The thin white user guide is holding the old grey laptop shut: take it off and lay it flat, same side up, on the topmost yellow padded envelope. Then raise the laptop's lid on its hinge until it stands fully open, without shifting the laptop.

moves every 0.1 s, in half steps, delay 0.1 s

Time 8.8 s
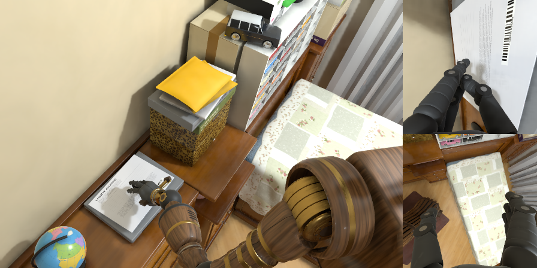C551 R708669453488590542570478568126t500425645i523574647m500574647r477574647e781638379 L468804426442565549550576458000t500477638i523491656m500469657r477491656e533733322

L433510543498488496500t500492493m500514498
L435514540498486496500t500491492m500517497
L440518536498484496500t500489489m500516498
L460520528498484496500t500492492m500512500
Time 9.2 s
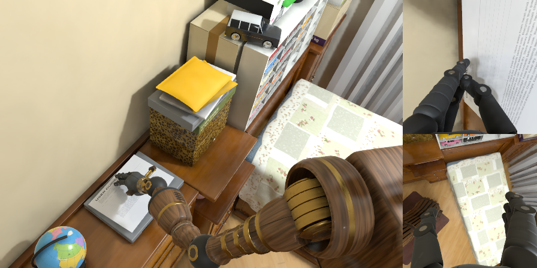C551 R707668453489590542570477568126t500425645i523574647m500574647r477574647e781640380 L455807433440568542556574462000t500477637i523491656m500470656r477491656e531732342

L483520517495486497500t500491491
L494518508497490498500t500492492m500517498
L499514502t500489490m500515498
L501510496t500492493
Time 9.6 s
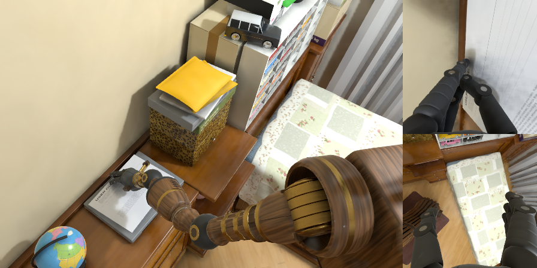C551 R708669453489590542570478568126t500425645i523574647m500574647r477574647e781642381 L453811436438569536560572465000t500477637i523490656m500469656r477490656e532731352

L501508496i500499500m500512499r500499500
Lt500491493i500499500m500516498r500501500
L497508500t500492494m500513499r500502499
Lt500491493i500502499m500516497r500501500
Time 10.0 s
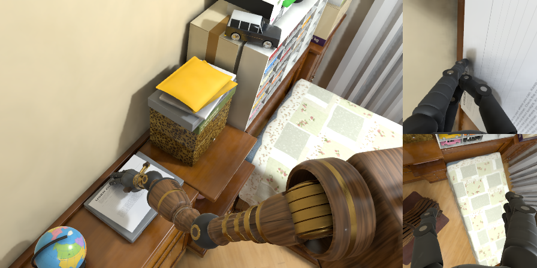C551 R708669453489590542570477568126t500425645i523574647m500574647r477574647e781641381 L453812435438569537560572465000t500477637i523488656m500469656r477489656e533731352

Lt500492494i500503499m500513499r500499500
Lt500491492i500503499m500512499r500502499
Lt500493494i500504499r500501499
Lt500493493m500517498r500503499
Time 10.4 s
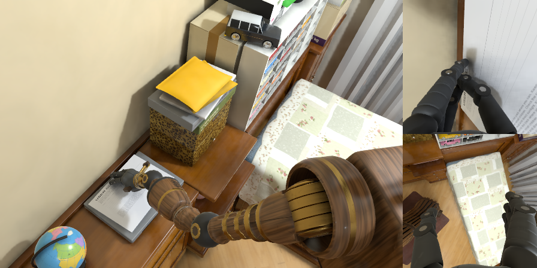C551 R708669453489590542570477568126t500425645i523574647m500574647r477574647e781640380 L453812436438569537560572465000t500476637i523489656m500468656r477488656e533731353

Lt500492492m500514499r500504499
L496502499i500504499m500513499
L489496502t500493494i500505499
L478494507t500492493i500505499r500505499
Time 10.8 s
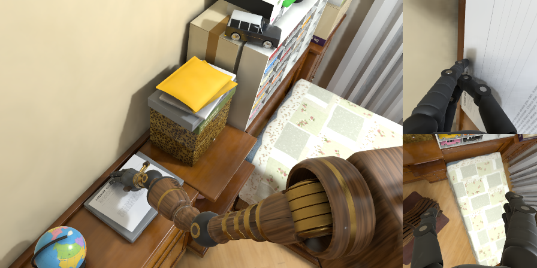C551 R708669453489590542570477568126t500425645i523574647m500574647r477574647e781636378 L451811436438569537560572465000t500476636i523492655m500468656r477491655e532731353

L466498513t500492494i500504499r500504499
L471506514t500493494i500502500m500517497r500501500
L486514510m500514498
L500512503t500492493i500499500m500513499r500498501
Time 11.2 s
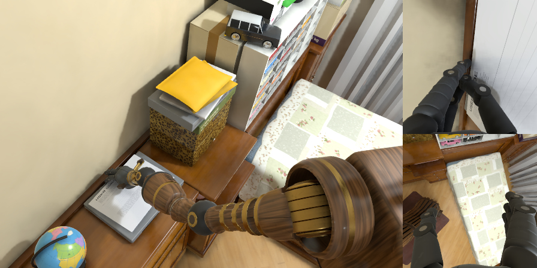C551 R707669453489590542570478568126t500425645i523574647m500574647r477574647e781638379 L446812439438569537560572465000t500476636i523493655m500469656r477492655e530727362

L511506495t500490491i500499500
L524504483t500493494i500499500r500499500
L539504473t500493493
L553502467t500492493r500501500
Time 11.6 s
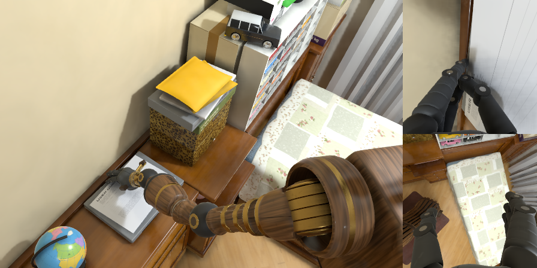C551 R707668452488590542570477568126t500425645i523574647m500574647r477574647e781639380 L452813435438569536560572465000t500476636i523489656m500468656r477489656e532730355

L562502465t500494495i500503500r500502500
L563504466t500493494
L561502470t500492494i500504499r500501500
L549502473t500494495i500506498
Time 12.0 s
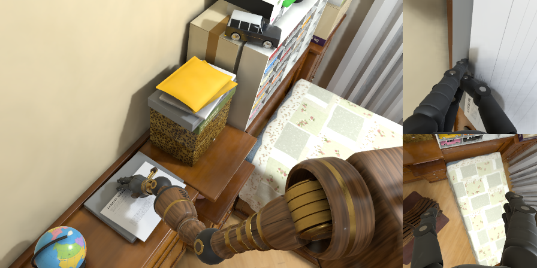C551 R708669453489590542570478568126t500425645i523574647m500574647r477574647e781638379 L465813428438569537560572465000t500476637i523490656m500468656r477488656e537735339

L531502480i500507498m500513498
L515492489t500492493i500503499r500500499
L506478495m500513499r500499500
L509470491502504504500t500494494r500500499
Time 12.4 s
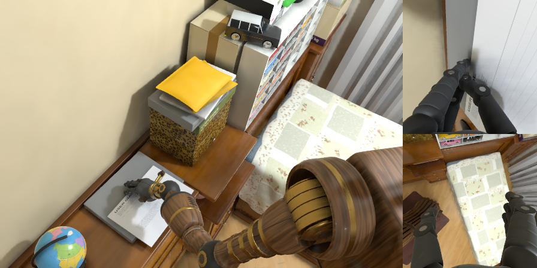C551 R707669453489590542570477568126t500425645i523574647m500574647r477574647e781637379 L468809426438569537559572465000t500475636i523493655m500467656r477489656e538736333

L522474483507512507500i500498500r500501500
L542482469509516511500
L560488454511516513500t500492493
L571494445511516513500t500490491i500499501
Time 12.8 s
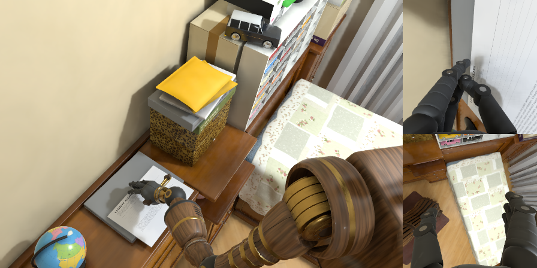C551 R708669453489590542570477568126t500425645i523574647m500574647r477574647e781637379 L479805418437561548549579464000t500476636i523491655m500468656r477490656e540735319

L574496445511516513500t500492493
L574498447512516511500
L573500449512516511500t500492494
L572504448509516511500t500494495m500514498
